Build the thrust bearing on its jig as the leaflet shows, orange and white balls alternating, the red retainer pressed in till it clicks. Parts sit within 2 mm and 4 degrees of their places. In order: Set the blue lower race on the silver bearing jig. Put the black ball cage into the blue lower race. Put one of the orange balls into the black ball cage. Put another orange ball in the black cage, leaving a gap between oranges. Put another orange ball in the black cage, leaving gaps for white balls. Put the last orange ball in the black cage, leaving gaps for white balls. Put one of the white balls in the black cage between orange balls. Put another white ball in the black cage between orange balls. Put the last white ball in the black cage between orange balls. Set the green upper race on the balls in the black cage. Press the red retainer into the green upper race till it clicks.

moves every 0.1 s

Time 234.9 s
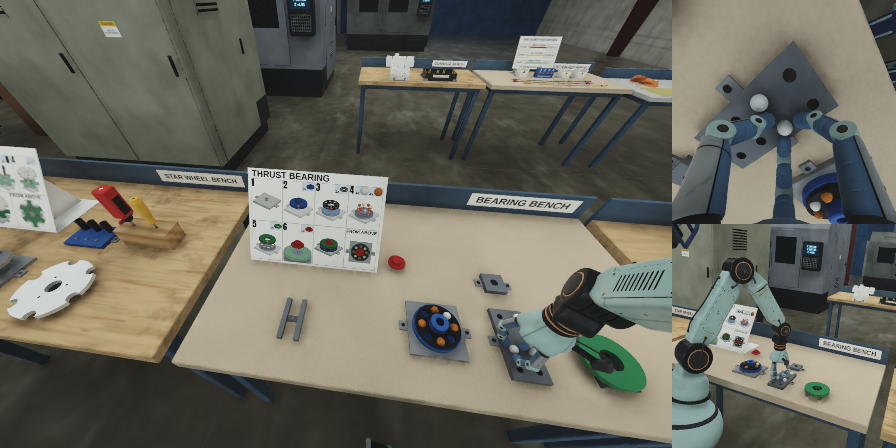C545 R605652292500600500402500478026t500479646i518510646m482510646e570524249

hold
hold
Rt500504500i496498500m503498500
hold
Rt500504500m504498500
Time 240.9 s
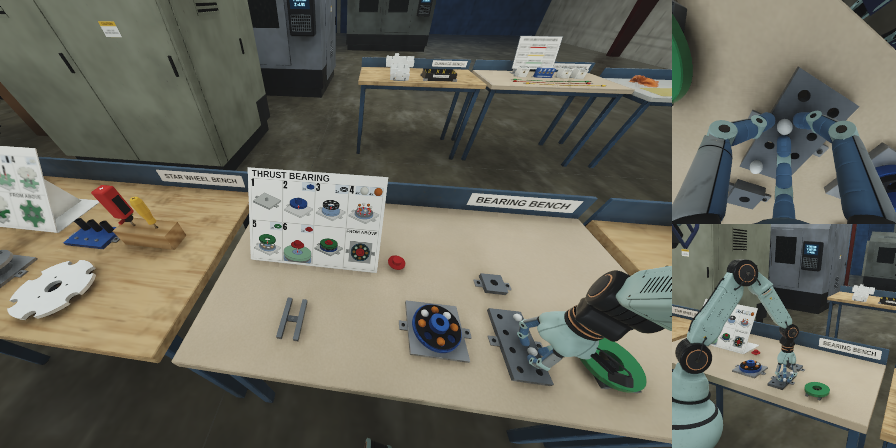C545 R615652291500600500401500512025t500480647i518510647m482510647e575525250

R500500500500501500500
Rt500506500i496497500m504498500
Rt500502499
R499501500t500505498i496498498m504498498
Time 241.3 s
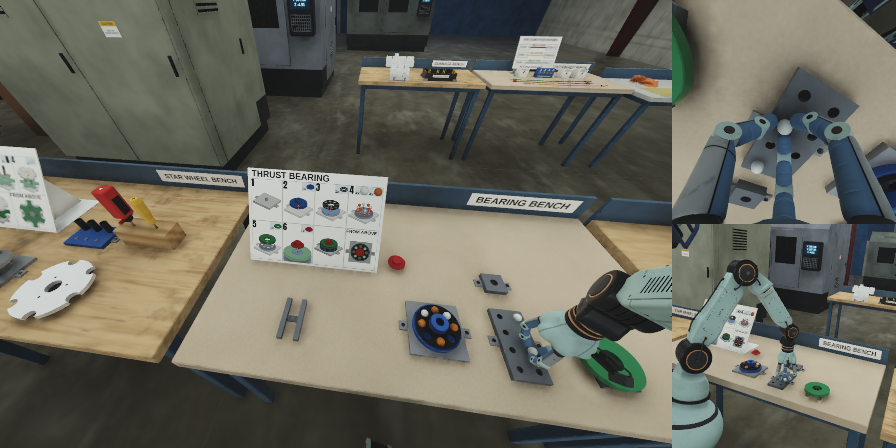C545 R616652291500600500401500512018t500482648i515508647m486508647e575525250

Rt500507496i493496496m506496496
Ri492496496m507496496
Rt500507497i491495495m509495496
R500495500t500507497i490495495m509495496
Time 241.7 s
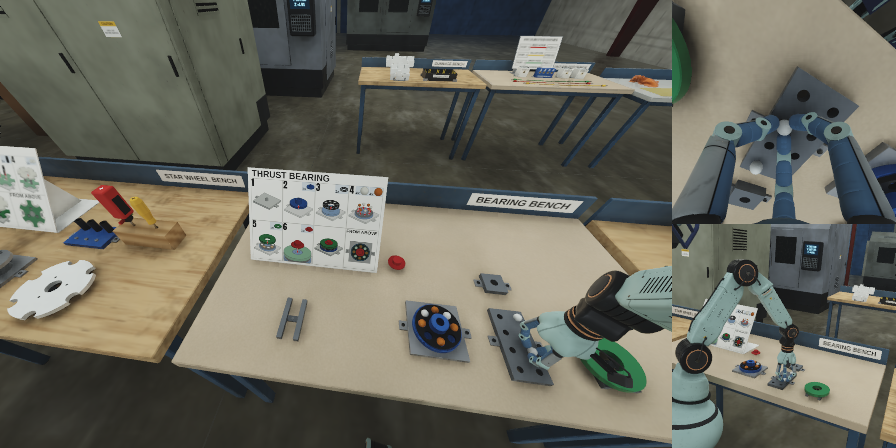C545 R615652291500600500401500512015t500485646i514507646m487507646e575525250

R499485500t500508497i489494495m510494495
R490476502
R475473504500502500500
R461478506500505500500
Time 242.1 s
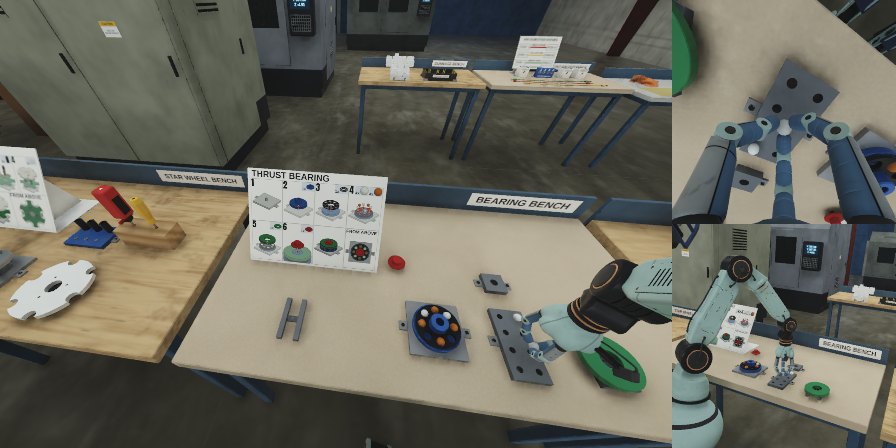C545 R610644292500600500401500514014t500485646i513507646m487507646e569521245

R452488507500507500500
R447494507500508500500
R446496507500509501500
R445496507500509501500
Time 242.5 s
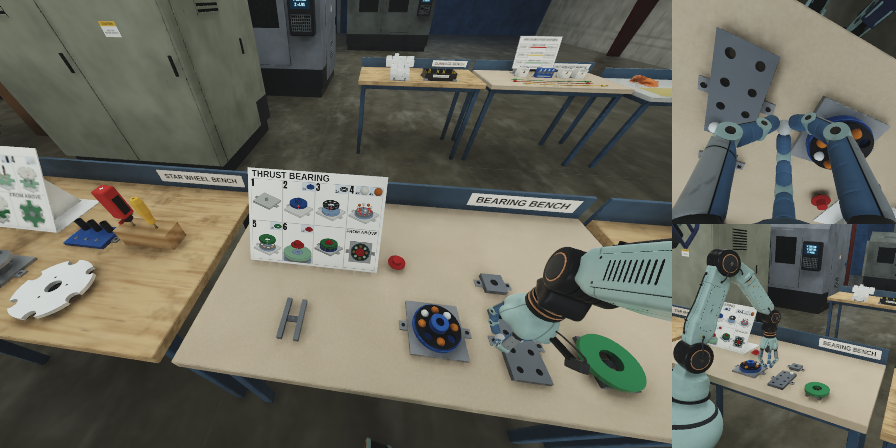C545 R588640295501600500403501525014t500485646i513507646m487507646e559517239

R445496508500509501500
R445497508500507501500
R446498508500506501500
R451505507500504501500
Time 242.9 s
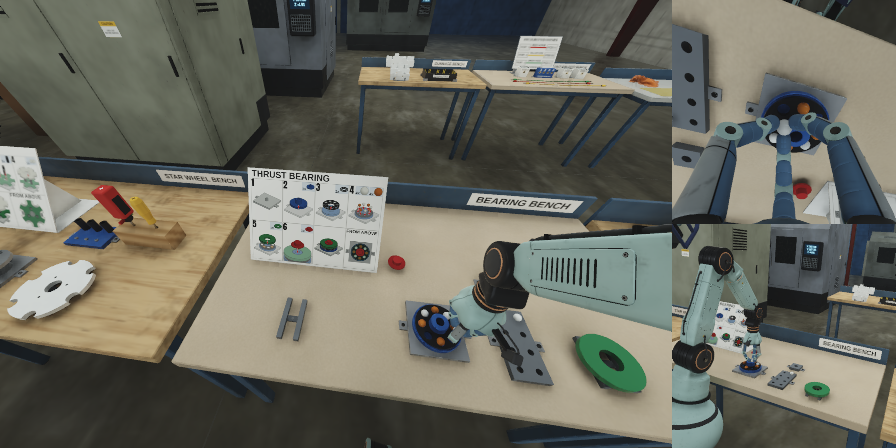C545 R564638298501600500407501536014t500485646i513507646m487507646e553515237

R465516505
R479521503m511495495
R491519501
R498512500
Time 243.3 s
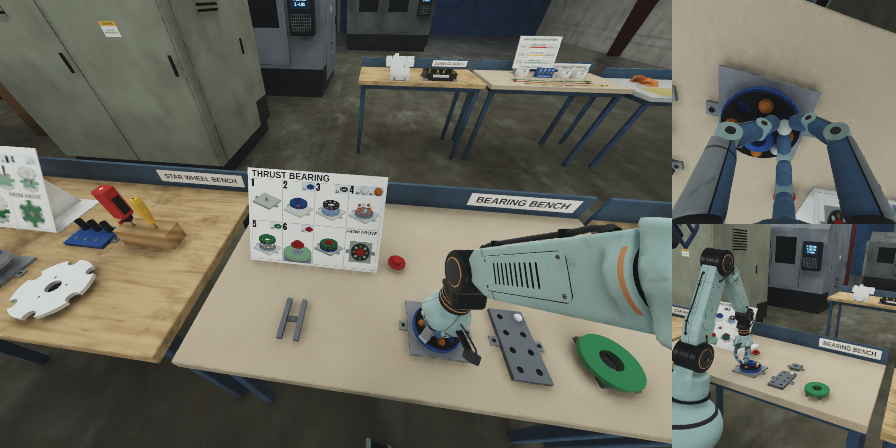C545 R554646299501600500407501537014t500486646i513507646m487507646e552517243

R500505500
hold
hold
Rt500504498i494497497m505498497
Rt500501500i499500500m501500500
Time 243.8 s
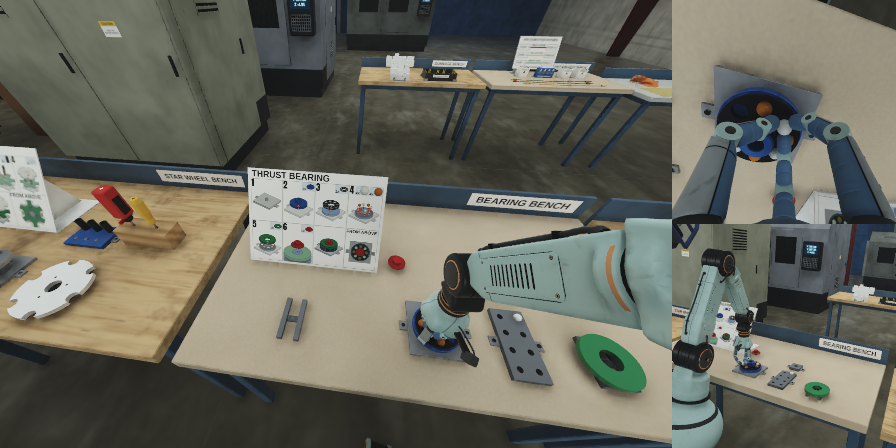C545 R554647299500600500407500537015t500485646i514507646m487508646e552518244

Rt500498500i502501500m498501500
Rt500496500i504502500m497502500
Rt500496500m497502500
hold
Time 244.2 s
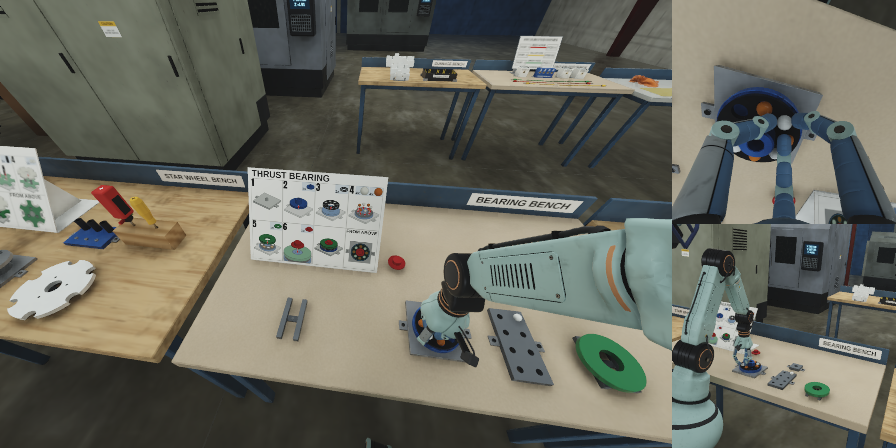C545 R554647299500600500407500537022t500481646i517509647m484510646e552518244

Rt500498500i502501500m498501500
Ri501501500
R500496500t500499500
R501489500
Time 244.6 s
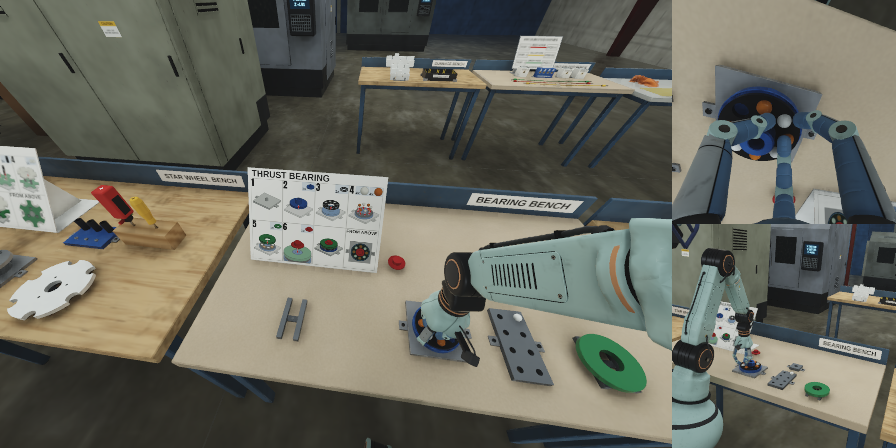C545 R554645299500600500407500537025t500480646i518510647m483510646e552517243

R508484502t500499500m499500500
R520481504500501500500
R532485507499503500500
R542495508499504500500
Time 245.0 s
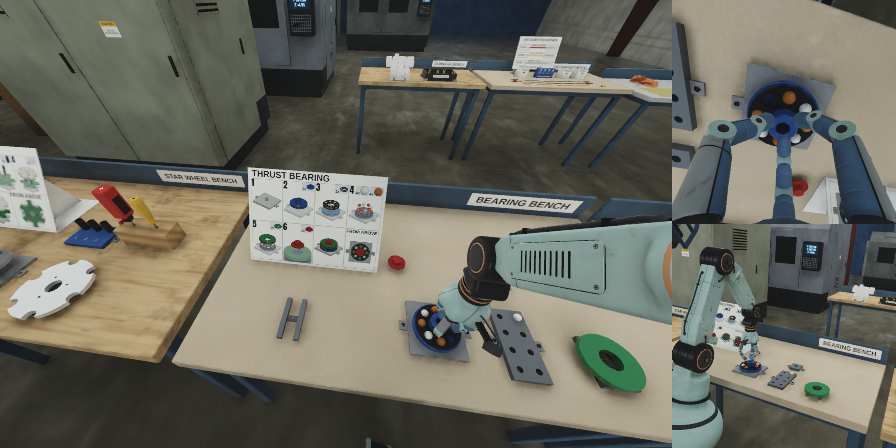C545 R564639302500600500408500540026t500479646i518510647m482510646e553516240

R548502509500505500500
R550504510500507500500
R549504510500508499500
R548504509500508499500
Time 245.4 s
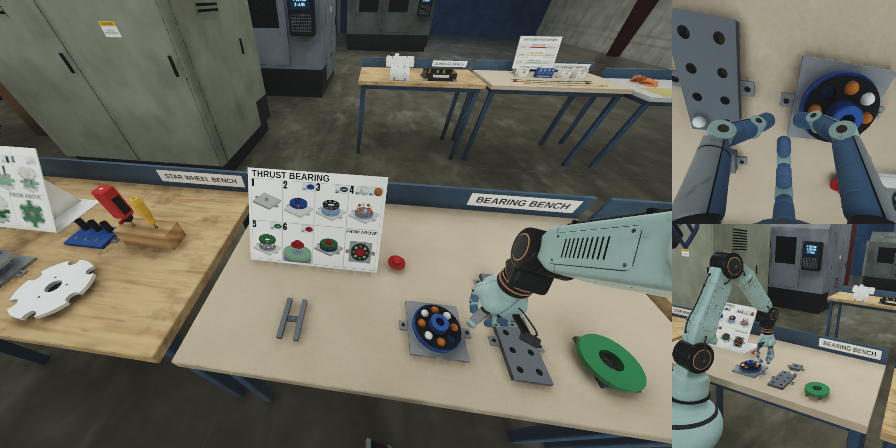C545 R586640306499600500413500549026t500479646i518510647m482510646e560519246

R548505509500507499500
R548505509500507499500
R548505509500507499500
R548506510501506499500
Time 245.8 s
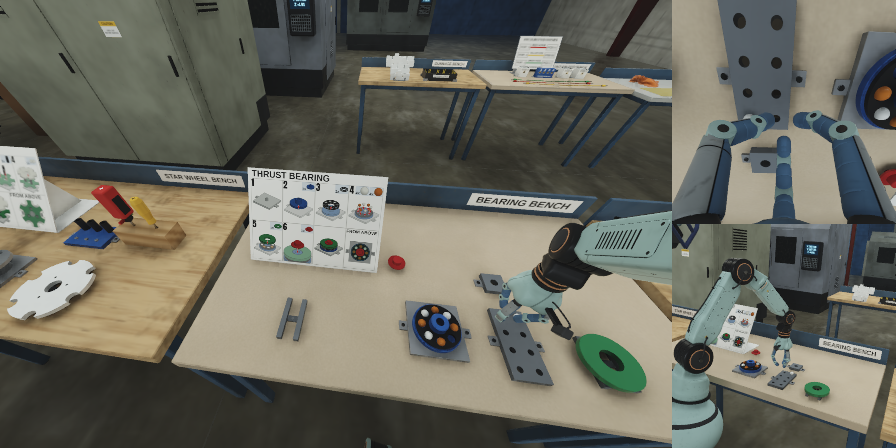C545 R606642310499600500419500558026t500479646i518510647m482510646e569525253

R542512508501504499500
R531520506500502499500
R517523503
R506519501
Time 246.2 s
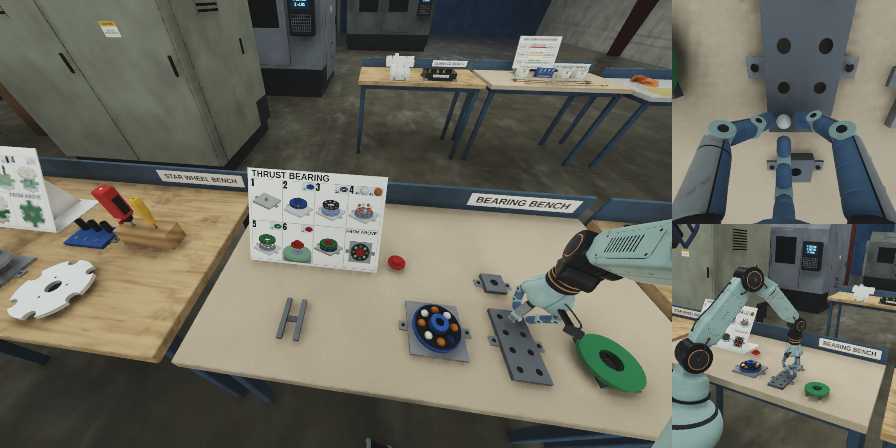C545 R618651312500600500420500560026t500479646i518510647m482510646e577532259

R501511500
R499505500
hold
hold
Rt500504500i496498500m504498500
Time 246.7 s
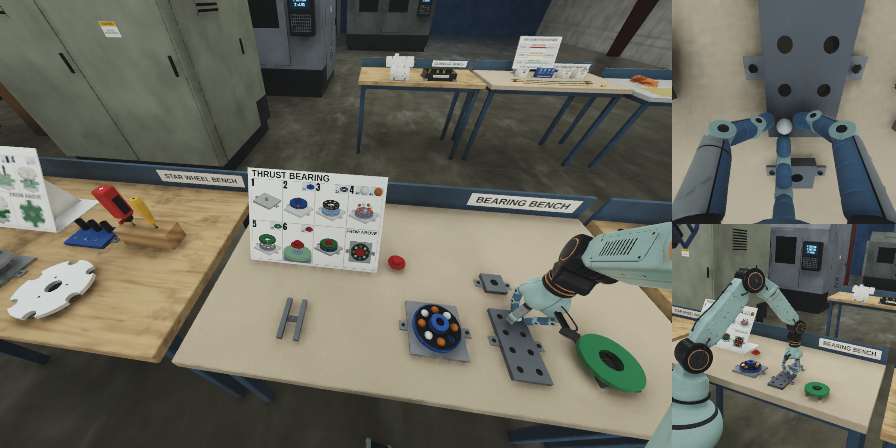C545 R618652312500600500420500560026t500479646i518510646m482510646e578533260

hold
Rt500504500
Rt500505500i496498500m504498500
Rt500501500i499500500m501500500
